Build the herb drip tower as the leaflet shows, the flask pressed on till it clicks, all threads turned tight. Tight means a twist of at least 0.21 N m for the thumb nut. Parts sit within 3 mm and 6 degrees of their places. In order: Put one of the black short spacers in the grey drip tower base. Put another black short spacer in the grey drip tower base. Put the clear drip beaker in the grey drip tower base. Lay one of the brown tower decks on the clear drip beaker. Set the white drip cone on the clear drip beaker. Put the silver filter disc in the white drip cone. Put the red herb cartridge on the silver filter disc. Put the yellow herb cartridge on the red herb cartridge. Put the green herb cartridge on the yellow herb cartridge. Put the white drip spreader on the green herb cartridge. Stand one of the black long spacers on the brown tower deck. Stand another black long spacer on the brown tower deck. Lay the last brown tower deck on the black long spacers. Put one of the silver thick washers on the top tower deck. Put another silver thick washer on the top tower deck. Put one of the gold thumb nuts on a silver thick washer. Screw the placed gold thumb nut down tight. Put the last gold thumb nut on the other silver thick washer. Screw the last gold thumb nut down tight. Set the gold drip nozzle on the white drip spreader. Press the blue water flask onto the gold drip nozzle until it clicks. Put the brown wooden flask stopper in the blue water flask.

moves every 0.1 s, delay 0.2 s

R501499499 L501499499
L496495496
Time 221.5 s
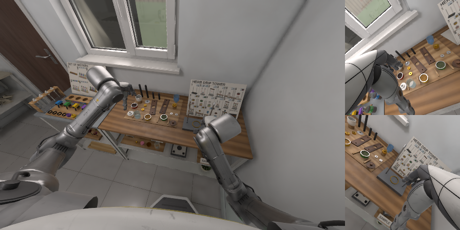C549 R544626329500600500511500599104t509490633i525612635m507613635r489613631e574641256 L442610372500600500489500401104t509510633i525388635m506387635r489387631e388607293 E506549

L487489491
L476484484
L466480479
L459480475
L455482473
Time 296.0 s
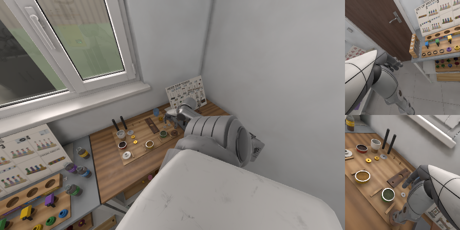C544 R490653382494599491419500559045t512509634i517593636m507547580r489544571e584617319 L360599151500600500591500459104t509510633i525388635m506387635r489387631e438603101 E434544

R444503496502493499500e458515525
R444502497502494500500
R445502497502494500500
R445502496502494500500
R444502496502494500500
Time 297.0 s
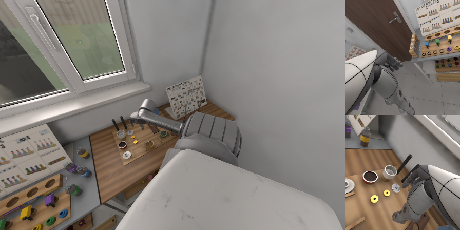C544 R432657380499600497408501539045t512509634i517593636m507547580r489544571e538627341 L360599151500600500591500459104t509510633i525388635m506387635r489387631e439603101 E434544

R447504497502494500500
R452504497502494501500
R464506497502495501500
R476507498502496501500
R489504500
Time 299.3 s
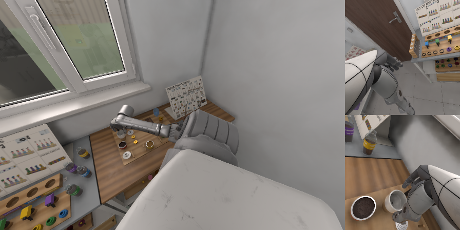C544 R407670379500600500404500529045t512509634i517593636m507547580r489544571e513628342 L360599151500600500591500459104t509510633i525388635m506387635r489387631e440603101 E434544

R501504500
R501500500i500496500
Rt500502500i500496500
Ri500496500
Ri500495500
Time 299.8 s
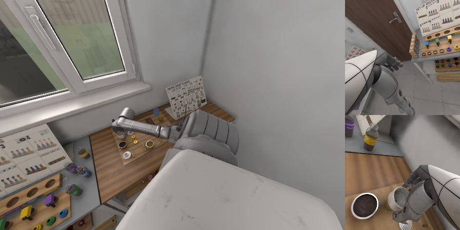C544 R407673379500600500404500529041t512510634i516588636m507547580r489544571e513628341 L360599151500600500591500459104t509510633i525388635m506387635r489387631e440603101 E434544

Rt500502500i500495500
Ri500500499
Rt500502500i500501500
Rt500502500i500501500
Rt500503500
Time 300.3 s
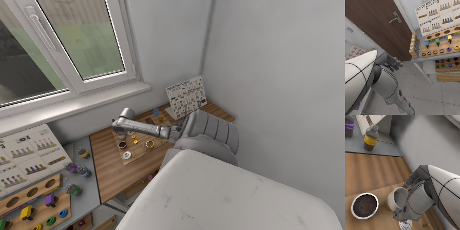C544 R407673379500600500404500529035t513515634i516585636m507547580r489544571e513628341 L360599151500600500591500459104t509510633i525388635m506387635r489387631e440603101 E434544

Rt500503500
Rt500499500i500499500
Rt500503499i501494499m500500499r500500499
R501498500t500508499i501490499m500500497r500500497
R501491500t500511499i501488499m500500496
R501482500t500510499i501490499r500500497
R504475501t501512499i501488499m500500497r500500497
R509474502t501512498i501488498m500500497r500500497
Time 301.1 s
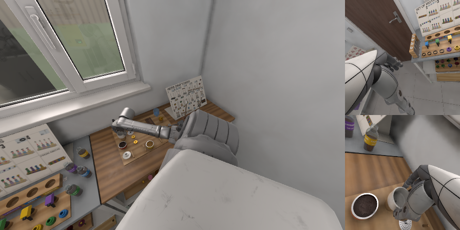C544 R407670378500600500404500529033t513515634i516582635m507547576r489544568e513628342 L360599151500600500591500459104t509510633i525388635m506387635r489387631e440603101 E434544

R524478507500501500500t501512499m500500497r500500497e517497505
R539483512500503500500t501512499m500500497r500501497
R550486517500504500500t501512499m500500497r500501497
R552485520499504499500t501513498i501489498m500500497r500501497
R551483523499504499500t501513498m500500497r500501498
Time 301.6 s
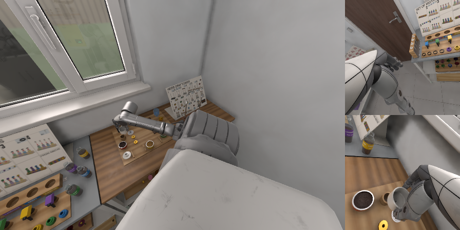C544 R418660382499600501405499531033t513515634i516581635m507547572r489544563e525626344 L360599151500600500591500459104t509510633i525388635m506387635r489387631e440603101 E434544

R549479526500505500500t501512499m500501498
R546476528500506500500t501512499m500501498r500502499
R544474529499507499500t501512499m500501499
R543472529499507499500
R542471529500507500500
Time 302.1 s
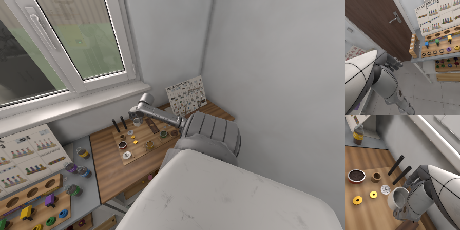C544 R444649396500600500409500541033t513515634i516582635m507548568r489547560e544620348 L360599151500600500591500459104t509510633i525388635m506387635r489387631e439603101 E434544

R541470529500507500500
R541469529500508499500e520483507
R541468528500508499500
R542468526500508500500
R544468523500507500500
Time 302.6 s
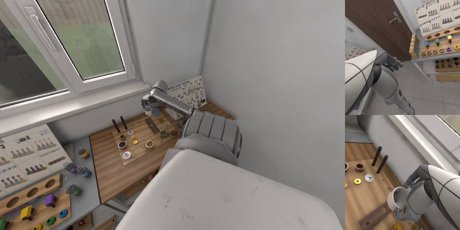C544 R465634411500600500415500553034t513515634i516582635m507548568r489547560e556611352 L360599151500600500591500459104t509510633i525388635m506387635r489387631e439603101 E434544

R545468520500507499500
R545467517500508499500
R546467514500508500500
R547467511500507500500
R548467508500507499500
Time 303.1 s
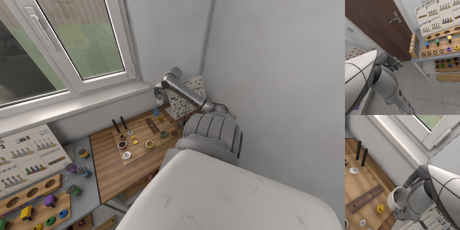C544 R485620420499600500422500563034t513515634i516582635m507548568r489547560e568602352 L360599151500600500591500459104t509510633i525388635m506387635r489387631e439603101 E434544

R548467505500507499500
R549467502500508499500
R550469498500507499500
R551473496500507499500
R554485495500508499500e519500483
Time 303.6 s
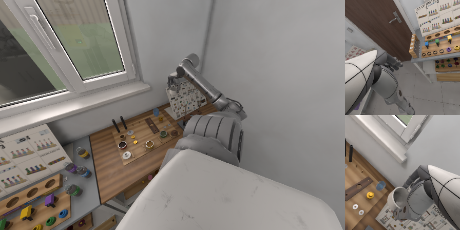C544 R512602423499600500431499573034t513515634i516582635m507548568r489547560e580595348 L360599151500600500591500459104t509510633i525388635m506387635r489387631e439603101 E434544

R554500495499508500500
R547521495499507500500
R538538496500506499500
R527550497500505499500
R519554498500503499500
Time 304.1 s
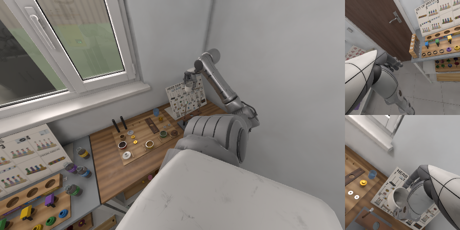C544 R535603422499600500440499580034t513515634i516582635m507548568r489547560e588600336 L360599151500600500591500459104t509510633i525388635m506387635r489387631e438603101 E434544

R512556498500502499500
R508556498500502500500
R505553499
R503549499
R502539499501501500500
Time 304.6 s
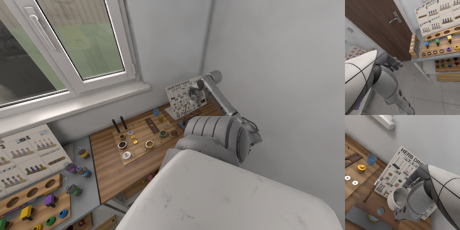C544 R543631421499600500444500583034t513515634i516582635m507548568r489547560e587612324 L360599151500600500591500459104t509510633i525388635m506387635r489387631e438603101 E434544

R501528499
R500514499
hold
hold
hold
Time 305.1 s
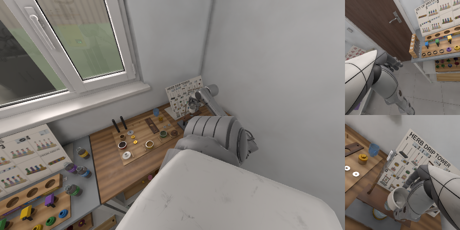C544 R543647421499600500445499583034t513515634i516582635m507548568r489547560e584617320 L360599151500600500591500459104t509510633i525388635m506387635r489387631e439603101 E434544

hold
hold
R501499499
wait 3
R501506499499500500500
R502513500498500501500
R502516500e494507498
R501515500
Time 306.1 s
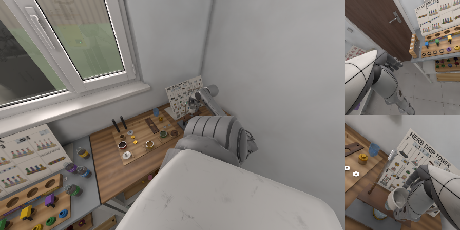C544 R543649421499600499445500584034t513515634i516582635m507548568r489547560e584617320 L360599151500600500591500459104t509510633i525388635m506387635r489387631e439603101 E434544

R500515499
R500512499
R501507499
hold
hold
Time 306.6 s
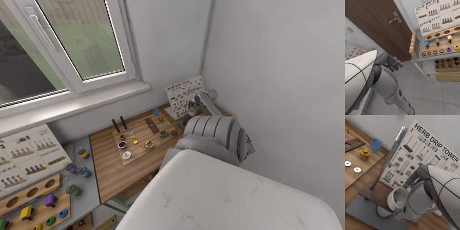C544 R543656421499600498445501583034t513515634i516582635m507548568r489547560e581620319 L360599151500600500591500459104t509510633i525388635m506387635r489387631e438603101 E434544

hold
Rt501506500i501494500
Rt500501500i500499500
Rt500499500i500501500
hold
Rt500499500i500501500
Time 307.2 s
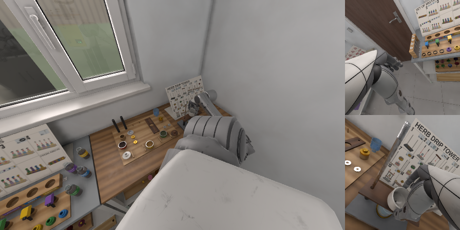C544 R543656421499600499445500584036t513514634i516584636m507548568r489547560e581620319 L360599151500600500591500459104t509510633i525388635m506387635r489387631e438603101 E434544

Rt500499500
Rt499495500i500505500m500500501
Rt499494500i500508500m500499506r500498505
Rt500496500
Rt500499500m500500507r500499506
Rt500501500m500500506r500499506
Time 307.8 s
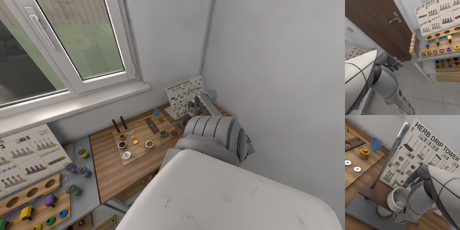C544 R543656421499600499445500584045t512508634i516591636m507547573r489545564e581620319 L360599151500600500591500459104t509510633i525388635m506387635r489387631e438603101 E434544

Ri500501500m500500505
Rm500500503r500499503
hold
R500494500
R500484500
R501472499t500502500i500497500
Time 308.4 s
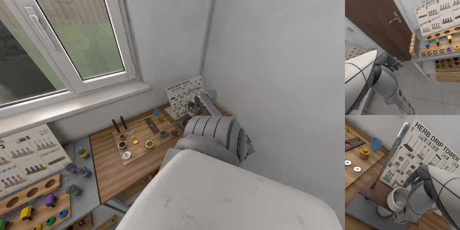C544 R543655421499600499445500584045t512509634i516593636m507547580r489544571e581620319 L360599151500600500591500459104t509510633i525388635m506387635r489387631e438603101 E434544

R501462499t501505500i500493500
R501454499500501500500t501508500i500491500
R501449499t502509500i500490500
R500445500500502500500t502509500i500490500
R500444500t501507500i500489500e507479518
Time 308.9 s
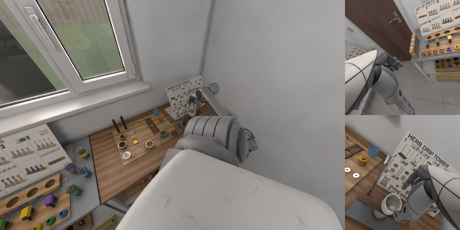C544 R543639421499600499446500584034t513515634i516584636m507547580r489544571e586613323 L360599151500600500591500459104t509510633i525388635m506387635r489387631e438603101 E434544

R494445498500503500500t501507500i500494500
R484449496499505500500i500498500
R471462493499507500500i500494499
R458480490500509500500t500499500i500498500
R450499488500509500500t500502500
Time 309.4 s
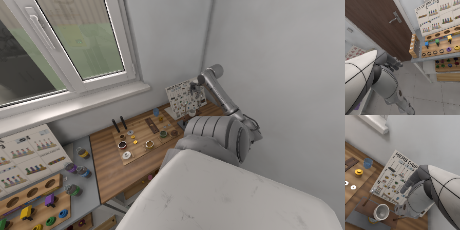C544 R539612420499600499451500587018t514526634i517574636m507547580r489544571e587604333 L360599151500600500591500459104t509510633i525388635m506387635r489387631e438603101 E434544

R449513488500509500500i500499500
R450520488500509500500t500507499i500494498m500500499r500500499
R451523488500509500500t500502500i499500500m500500501r500500501
R452524488500508500500t500501500m500500501
R452525488500508500500
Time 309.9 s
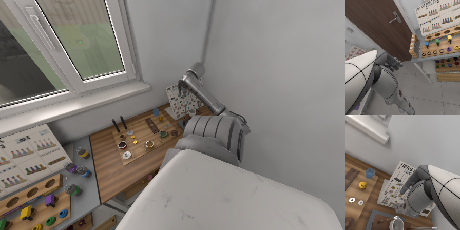C544 R511616414500600499468500595011t515530634i517568635m507547579r489544571e576611339 L360599151500600500591500459104t509510633i525388635m506387635r489387631e439603101 E434544

R452525489500508500500i500501500
R451525489500508500500
R452525488500508500500
R452524488500507501500
R452524488500507501500
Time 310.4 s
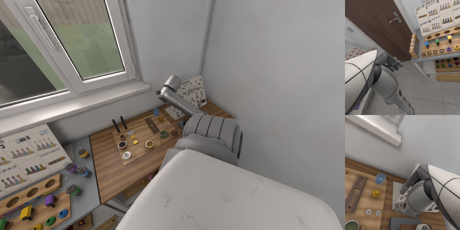C544 R489628409500600499481501598013t515530634i516571635m507547580r489544572e558620342 L360599151500600500591500459104t509510633i525388635m506387635r489387631e439603101 E434544

R452524489500508500500
R453525489501508500500
R452526489501507500500
R453526488500506500500
R454527488500506500500
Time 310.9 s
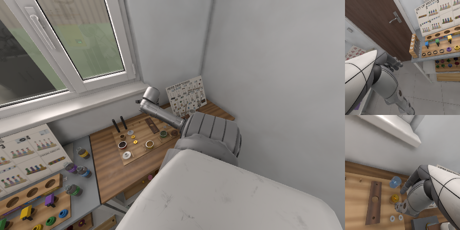C544 R464641403500600500495500600013t515530634i516572635m507547580r489544572e536627341 L360599151500600500591500459104t509510633i525388635m506387635r489387631e439603101 E434544

R454528489500505500500
R454529489500504501500
R455529490501504501500e462503492
R456530490501503501500e463501492
R458530490501503501500e463500492
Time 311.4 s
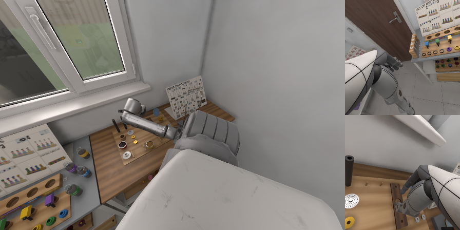C544 R440656398500600499504501600013t515530634i516572635m507547580r489544572e514631337 L360599151500600500591500459104t509510633i525388635m506387635r489387631e439603101 E434544

R461529490500502501500
R468524492
R476518495
R486512497500501501500
hold
